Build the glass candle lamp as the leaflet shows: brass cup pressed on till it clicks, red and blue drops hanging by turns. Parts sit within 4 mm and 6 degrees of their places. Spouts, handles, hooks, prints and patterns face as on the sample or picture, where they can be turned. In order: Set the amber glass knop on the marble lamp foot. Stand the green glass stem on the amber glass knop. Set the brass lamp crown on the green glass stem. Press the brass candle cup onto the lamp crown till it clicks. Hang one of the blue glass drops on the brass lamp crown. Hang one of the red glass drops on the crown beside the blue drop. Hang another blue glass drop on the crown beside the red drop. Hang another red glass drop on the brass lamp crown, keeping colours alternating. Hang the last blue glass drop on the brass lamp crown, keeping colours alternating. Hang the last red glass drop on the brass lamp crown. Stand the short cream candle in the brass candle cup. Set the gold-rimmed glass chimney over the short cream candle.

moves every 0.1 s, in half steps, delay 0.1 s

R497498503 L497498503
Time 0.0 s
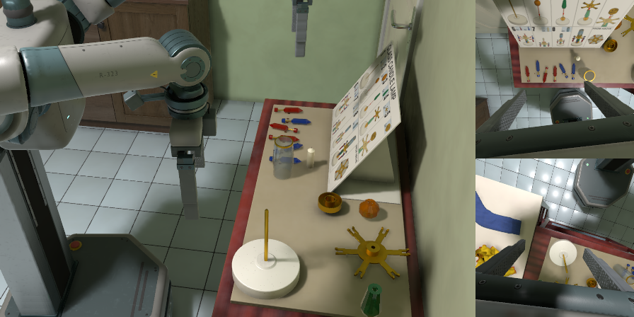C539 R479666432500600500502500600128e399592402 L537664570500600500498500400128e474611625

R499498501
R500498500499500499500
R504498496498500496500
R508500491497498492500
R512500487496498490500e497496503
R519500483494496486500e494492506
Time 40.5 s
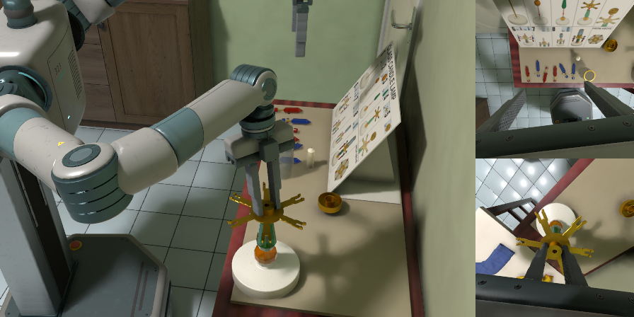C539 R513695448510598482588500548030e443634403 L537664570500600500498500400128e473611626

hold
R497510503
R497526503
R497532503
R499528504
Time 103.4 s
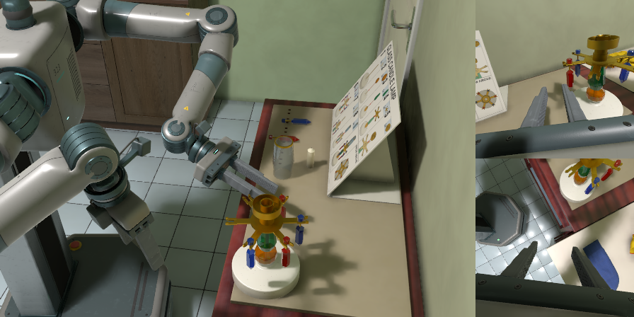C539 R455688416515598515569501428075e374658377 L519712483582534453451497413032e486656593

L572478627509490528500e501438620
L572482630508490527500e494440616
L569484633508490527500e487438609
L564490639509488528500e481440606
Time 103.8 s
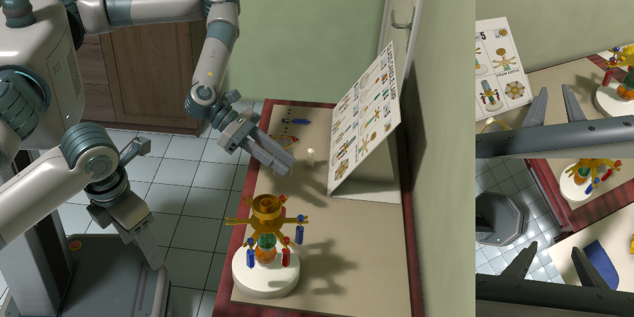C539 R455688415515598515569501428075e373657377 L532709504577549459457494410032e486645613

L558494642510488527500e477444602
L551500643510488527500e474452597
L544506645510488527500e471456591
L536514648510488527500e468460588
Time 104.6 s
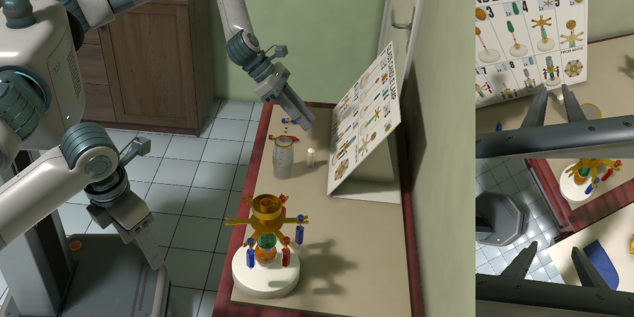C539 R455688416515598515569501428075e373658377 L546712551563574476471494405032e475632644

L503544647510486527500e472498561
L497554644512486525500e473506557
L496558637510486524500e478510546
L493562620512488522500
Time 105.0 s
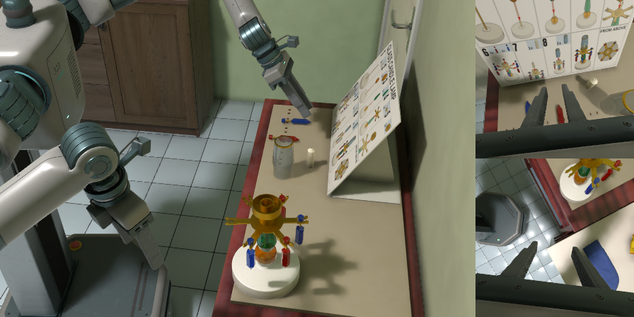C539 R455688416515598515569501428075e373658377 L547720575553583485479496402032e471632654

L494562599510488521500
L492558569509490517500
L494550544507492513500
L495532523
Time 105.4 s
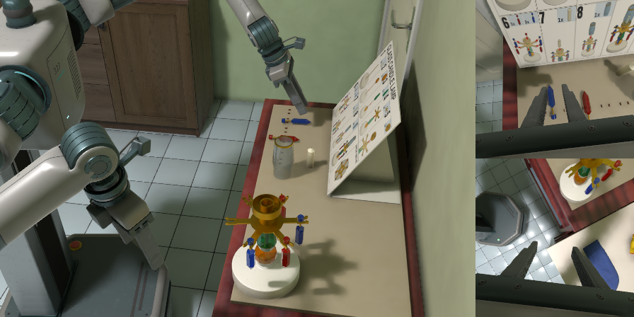C539 R455688416515598515569500428075e373658377 L546730590544590492485499401032e470636657

hold
hold
L497498503
hold
hold
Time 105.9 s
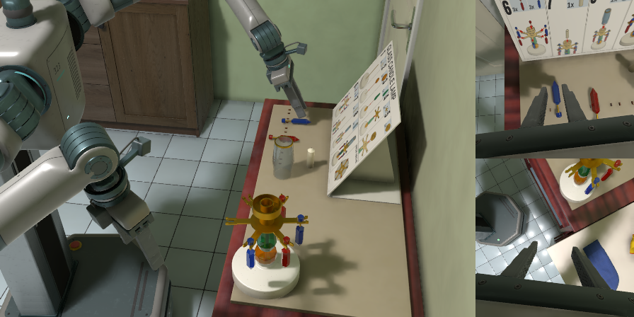C539 R455688416515598515569501428075e373658377 L546734592542591494487500401032e470637657

L499518501
L497536503
L497548503
L496542502e511524488
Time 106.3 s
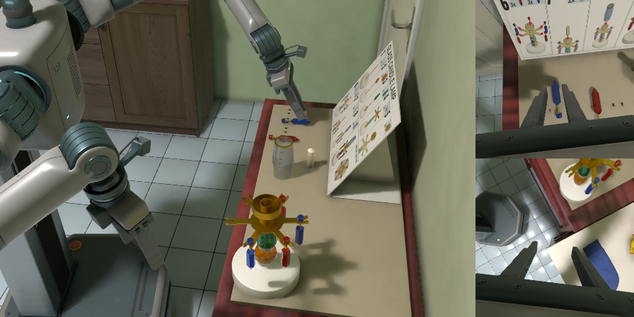C539 R455688415515598515569501428075e373658377 L546738592542591494487500401032e471640657

L499528501
hold
hold
hold
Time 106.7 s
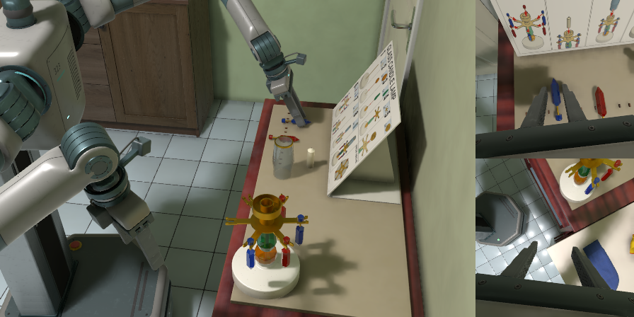C539 R455688415515598515569501428075e373658377 L546742592542591494487500401032e472641656

hold
L497498503500500500496
hold
L497498500500500500496
hold
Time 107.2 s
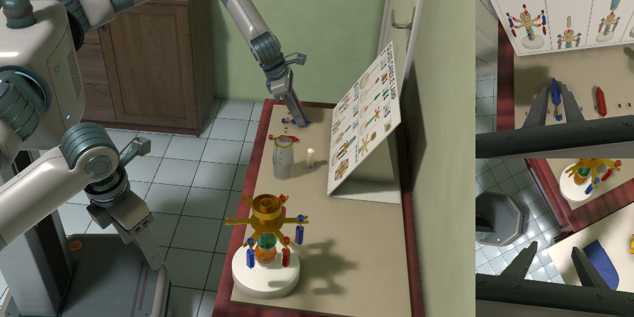C539 R455688416515598515569501428075e373658377 L546742592542591495487500401024e471641656

L497498500500500500496
hold
L499498501500500500496
hold
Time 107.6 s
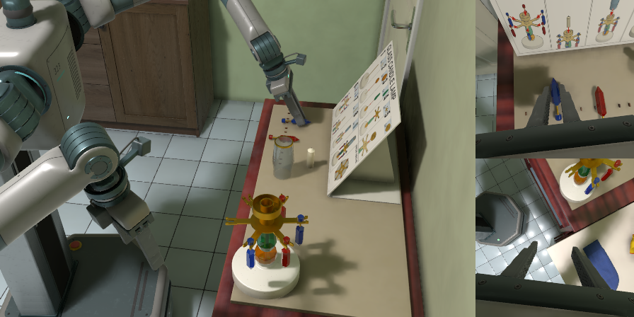C539 R455688416515598515569501428075e373658377 L546742592542591495487500401017e472641656

L499498501500500500496
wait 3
L497476503
L496452502497498500500
L487434490487492505500
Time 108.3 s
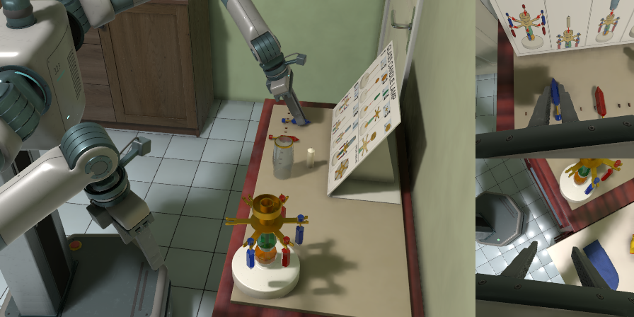C539 R455688416515598515569501428075e373658377 L546740592542591495487500401017e471640657

L471428475476486510500e482474522
L445430447462476516500e481476523
L421432421454470522500
L403440399450466526500
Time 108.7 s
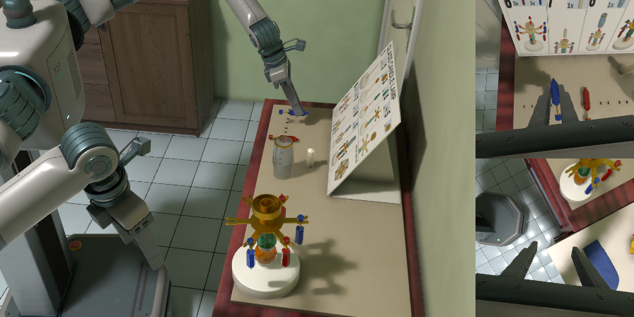C539 R455688416515598515569501428075e373658377 L541729587538592485497486401017e467635661

L393448389450466529500
L391458379451466534500e499504504
L393464375451468536500e507508493
L397470368451468539500e515512481
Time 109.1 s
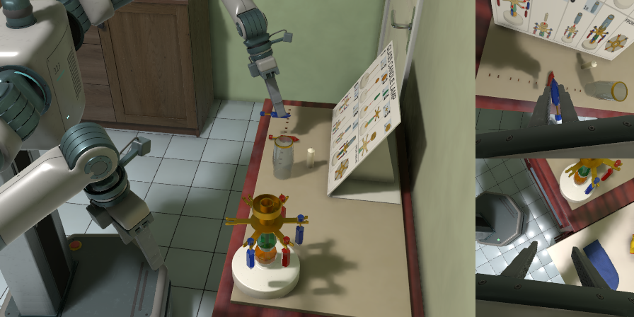C539 R455688416515598515569501428075e373658377 L524721568528590466520461410017e467635662

L404474363454468542500
L411480356456468543500
L419482353459468546500
L429486349459470549500e543544435
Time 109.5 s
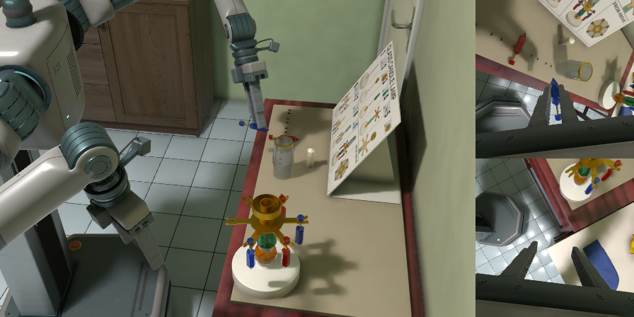C539 R455688416515598515569501428075e373657377 L509717545515584448546448428017e471639656

L439486347460472550500e544548428
L450490344463474553500e545556421
L460490342464476554500e545568413
L470490341466476556500
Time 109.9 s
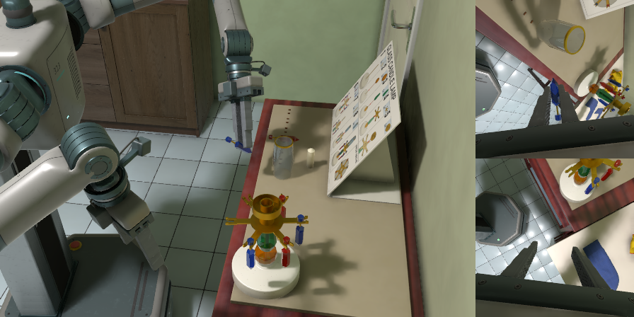C539 R455688415515598515569500428075e373657377 L500715520502574433571452449017e478646643

L478490341467478557500
L488490342472480559500
L495490346473482560500
L504490360476484557500
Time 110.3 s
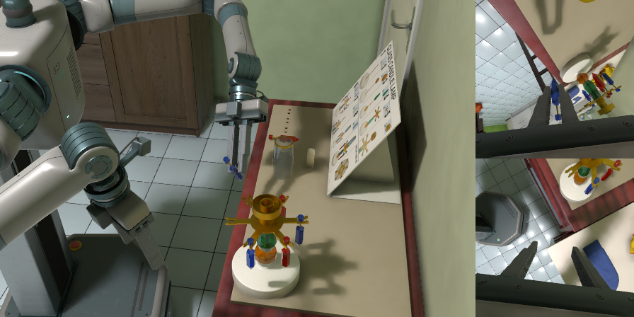C539 R455688415515598515569500428075e373657377 L496714494488560421589472465017e484662626

L509492378478488551500
L512492406482490541500
L513494432487494531500e497558431
L509494462493496519500e498532456
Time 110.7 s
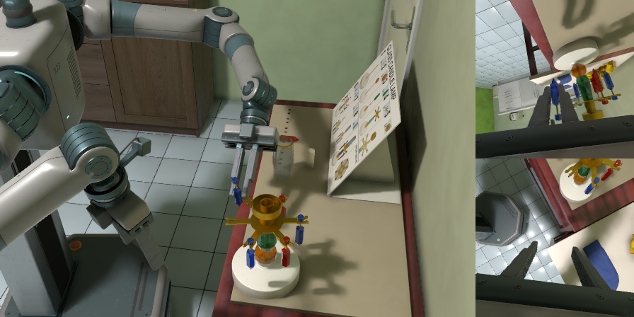C539 R455688415515598515569501428075e373657377 L498713474478546414596495473017e484677611

Le498516476
L501496496497498503500
hold
hold
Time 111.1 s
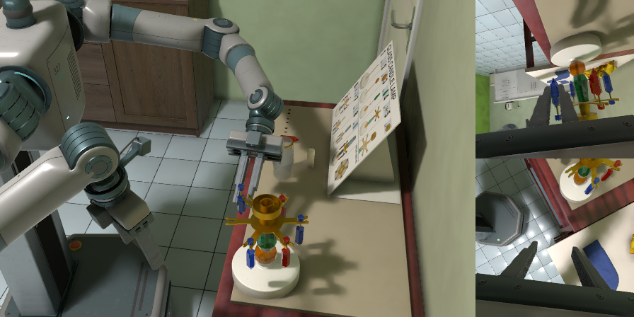C539 R455688416515598515569500428075e373657377 L499713470477542412597500475017e484679609

hold
L503498494
L508498486501502499500
L511498480
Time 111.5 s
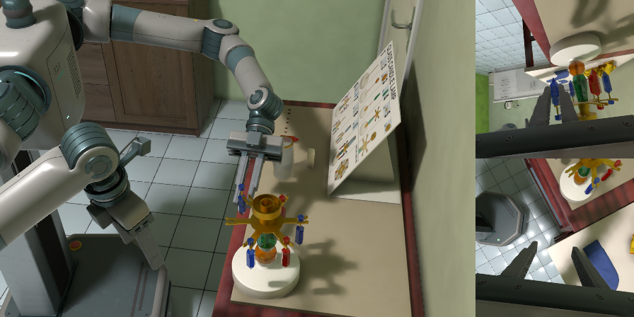C539 R455688416515598515569500428075e373657377 L500713470477542412597500475017e484679608

L512498476
L512498476
L514498477
L510506481
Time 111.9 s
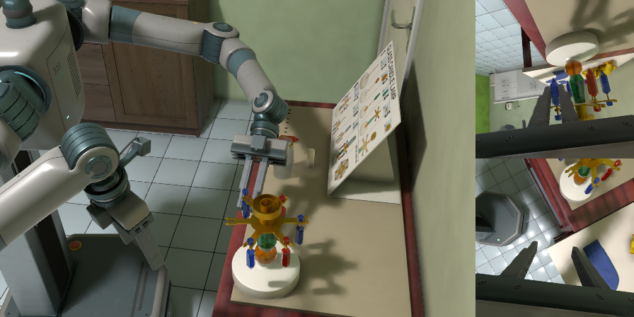C539 R455688415515598515569501428075e373657377 L502713466476543413596500474017e484680602

L505512489
L501512496
hold
hold
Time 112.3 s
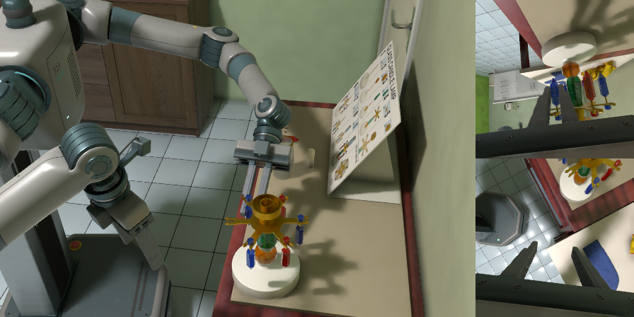C539 R455688415515598515569501428075e373657377 L503715463476543413597500474017e484681600

hold
L497498503500500500510
hold
hold
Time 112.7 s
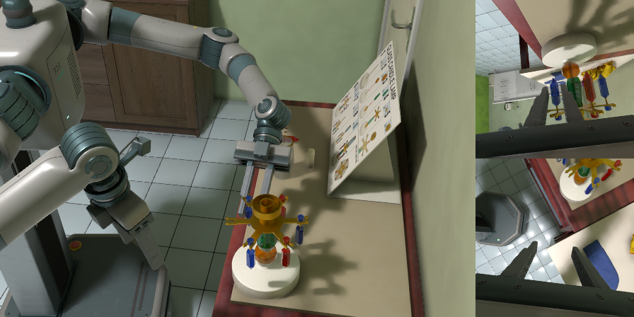C539 R455688416515598515569500428075e373657377 L503715463476543413597500474027e484681600

hold
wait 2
L503498523500500500505
L509498545e502496532
L513498565503502491500
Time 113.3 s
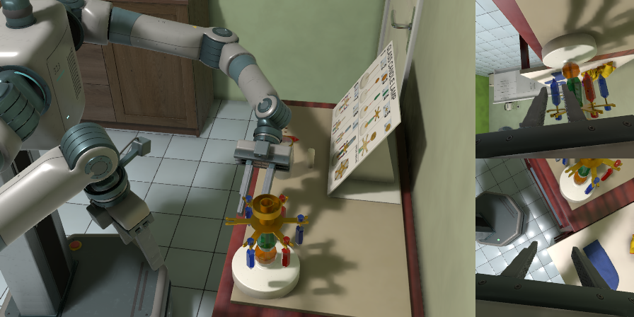C539 R455688415515598515569501428075e373657377 L504715466476543413597500474032e484681602

L511496578507506481500
L505490596513512466500
L497486616519516452500
L489478633524522443500
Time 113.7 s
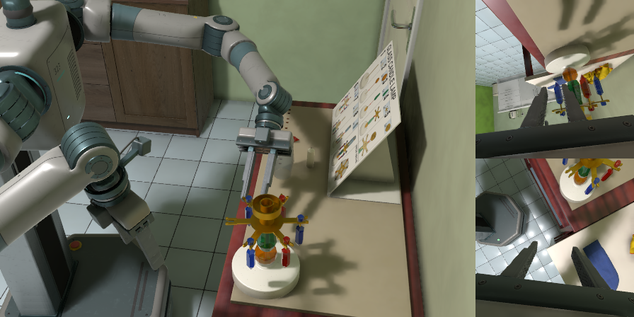C539 R455688415515598515569501428075e373658377 L505714480480551417594486469032e485674615

L482474643527526440500e494386602
L480474648530530440500
L485478652533532443500
L495482653534536444500
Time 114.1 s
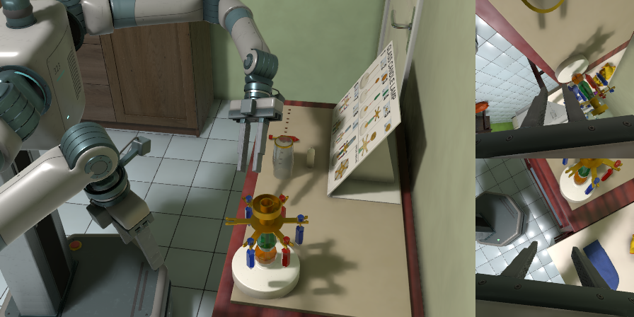C539 R455688416515598515569501428075e373658377 L503711504489569428579462452032e483656633

L506488653537538447500e470420574
L520496652539540448500e470434566
L534506649539542451500e471444556
L550518645540544455500
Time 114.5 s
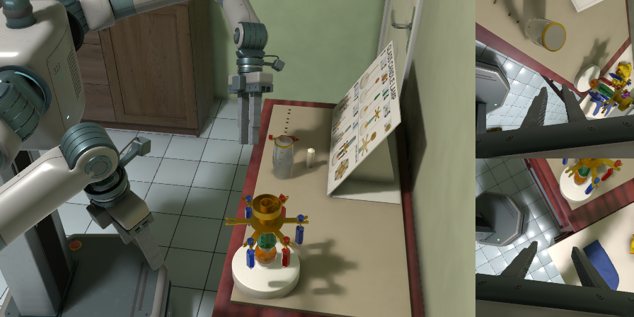C539 R455688416515598515569501428075e373658377 L506710528499584445553454429032e477644645

L562530640543546458500
L575542633544546459500
L583550627544546462500e497490503
L586560618546548467500e504496490
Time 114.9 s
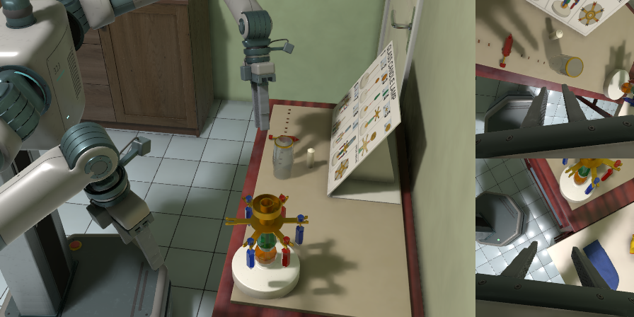C539 R455688416515598515569501428075e373658377 L517716550508594466522465409032e475641650

L587566609546548469500e511502477
L578570592545546474500
L567570575541540478500
L545562554535532484500
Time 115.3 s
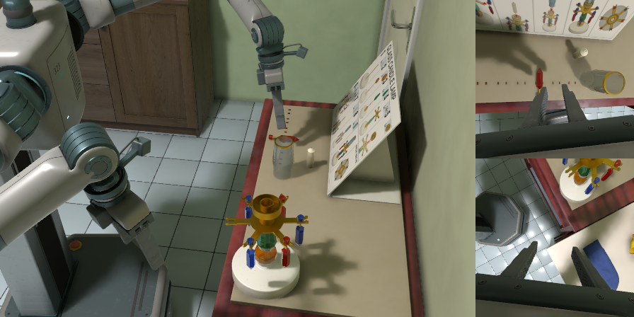C539 R455688415515598515569501428075e373658377 L530727566516598486493487401032e476642647

L528552535527524490500
L513532518517516494500
hold
L500504503
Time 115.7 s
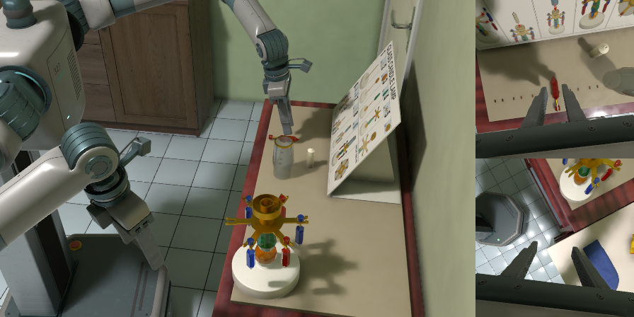C539 R455688415515598515569501428075e373658377 L534734570520598496481499402032e478644643

L499500501501500499500
hold
hold
hold
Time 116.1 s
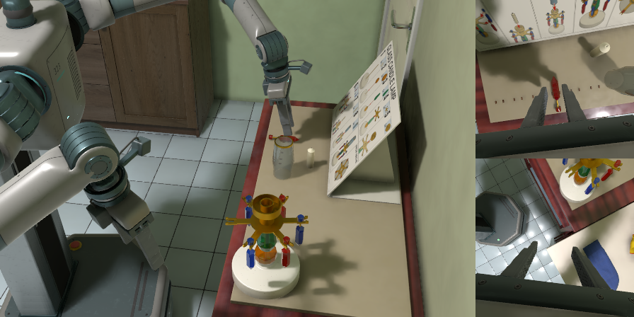C539 R455688416515598515569501428075e373658377 L534734570520598496481500402032e478644643

L499518501
L499534501
L497544503
L497538503e505518491
L499524501e504512493
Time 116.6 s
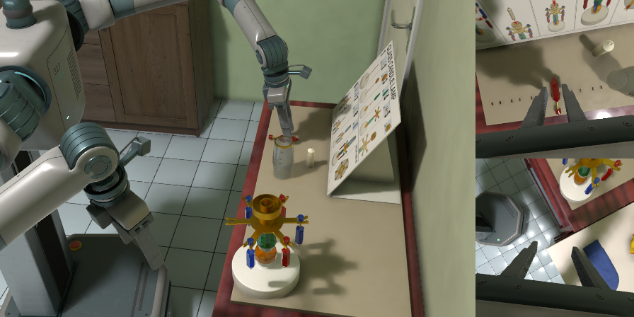C539 R455688416515598515569501428075e373658377 L534740570520598496481500402032e479647642

L497512500499500499500
hold
hold
hold
